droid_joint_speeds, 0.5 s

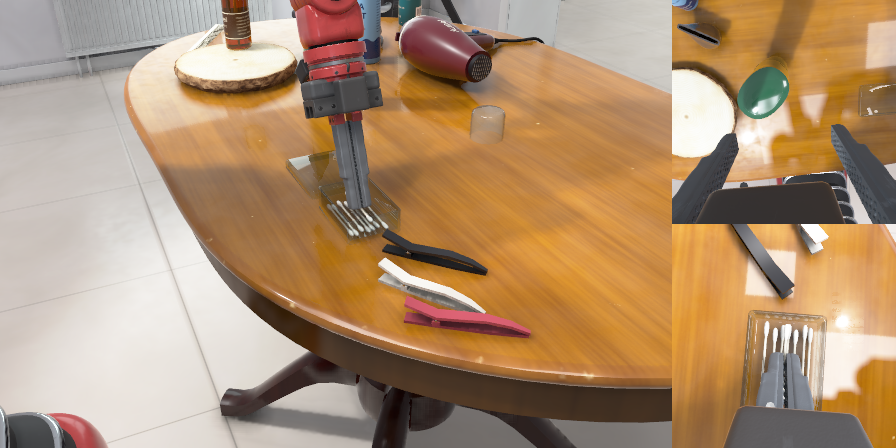R joints -55 21 30 0 1 -24 88, 620 -229 30, -1 -38 -93, -100 1 0, 1. L joints -45 33 26 4 -9 -37 -9, 683 107 297, 0 0 -100, 0 -100 0, 80. Torso joints 734. Camera 342 -860 422, 31 79 -53, 92 -38 -3

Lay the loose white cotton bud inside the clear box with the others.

[0.06, -0.01, -0.04, 0.01, 0.00, -0.01, 0.03, 0.82, 0.00, 0.00, 0.00, 0.00, 0.00, 0.00, 0.00, 0.00, 0.000]
